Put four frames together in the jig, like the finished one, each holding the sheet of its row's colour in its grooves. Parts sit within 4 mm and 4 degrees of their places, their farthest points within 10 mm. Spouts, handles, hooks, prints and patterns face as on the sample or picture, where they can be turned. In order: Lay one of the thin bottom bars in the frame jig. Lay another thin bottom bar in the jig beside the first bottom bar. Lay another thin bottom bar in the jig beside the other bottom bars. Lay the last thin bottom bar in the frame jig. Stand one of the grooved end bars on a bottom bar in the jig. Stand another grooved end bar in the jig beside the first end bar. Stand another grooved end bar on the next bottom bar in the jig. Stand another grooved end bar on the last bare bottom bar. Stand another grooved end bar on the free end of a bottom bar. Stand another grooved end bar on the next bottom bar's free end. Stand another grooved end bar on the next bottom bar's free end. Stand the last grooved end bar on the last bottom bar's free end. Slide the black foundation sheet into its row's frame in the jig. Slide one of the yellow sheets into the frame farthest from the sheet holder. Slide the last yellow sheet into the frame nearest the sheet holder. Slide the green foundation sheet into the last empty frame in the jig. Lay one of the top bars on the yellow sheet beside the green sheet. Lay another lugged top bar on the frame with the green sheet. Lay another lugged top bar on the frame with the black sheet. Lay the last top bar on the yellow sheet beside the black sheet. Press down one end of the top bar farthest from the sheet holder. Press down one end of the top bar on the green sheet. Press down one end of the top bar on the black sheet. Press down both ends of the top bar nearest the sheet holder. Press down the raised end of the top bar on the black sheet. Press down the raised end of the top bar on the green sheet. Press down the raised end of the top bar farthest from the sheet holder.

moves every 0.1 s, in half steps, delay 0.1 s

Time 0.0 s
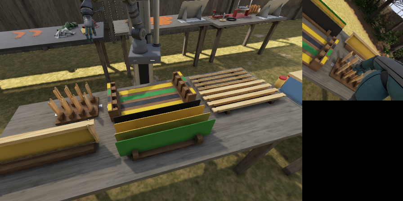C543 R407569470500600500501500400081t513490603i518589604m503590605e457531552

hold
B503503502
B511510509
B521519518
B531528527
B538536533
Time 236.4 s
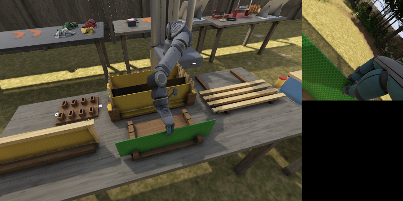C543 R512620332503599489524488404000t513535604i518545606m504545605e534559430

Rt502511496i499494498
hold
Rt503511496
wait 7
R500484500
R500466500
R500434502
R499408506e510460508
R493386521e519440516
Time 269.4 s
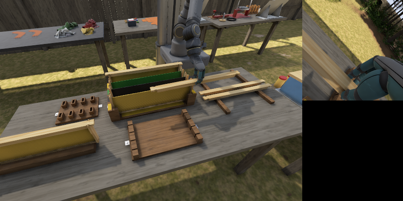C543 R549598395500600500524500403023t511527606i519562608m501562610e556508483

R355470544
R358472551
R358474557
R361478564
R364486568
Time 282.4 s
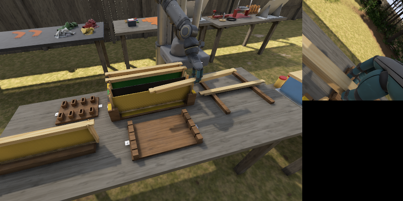C543 R547597395501600500524500403023t510527606i520561608m502562610e509519484

R346478519e410590574
R349480524e410616572
R369486526e411650558
R392492523e415698534
R413498522502504500500e434714512
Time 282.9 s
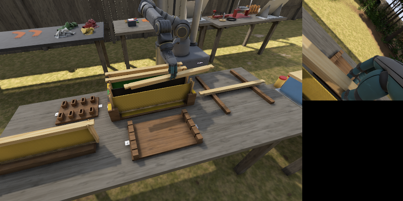C543 R518593400501600500525499403023t510527606i520561608m502562610e490539499

R442504514e462668496
R468504507e485596493
R489502502e496542491
Re499512496
hold
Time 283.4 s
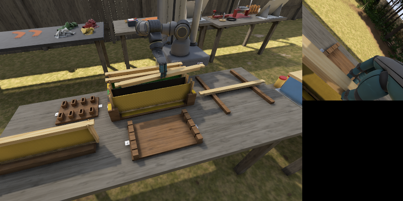C543 R509594402501600500523500403023t510527606i520561608m502562610e482568500

hold
hold
R502500498
R504500499 B500499500
R507500497 B499497500
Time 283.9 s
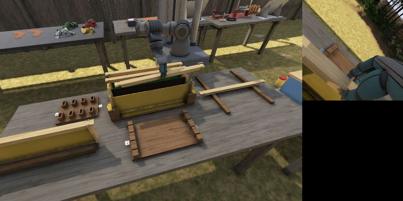C543 R509594402501600500523500403023t510527606i520561608m502562610e482568500

R511500498 B498496500
R513500499 B498495500
R517498498 B498494500
R521498497 B498492500
R523500497 B497491500
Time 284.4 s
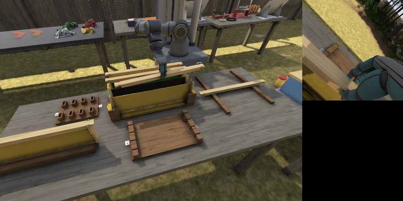C543 R508594402501600501523500403023t510527606i520561608m502562610e479568500

R525500497 B497490500
R529500496 B496490500
R534498495 B496489500
R536498496 B495487500
R538498496 B495486500
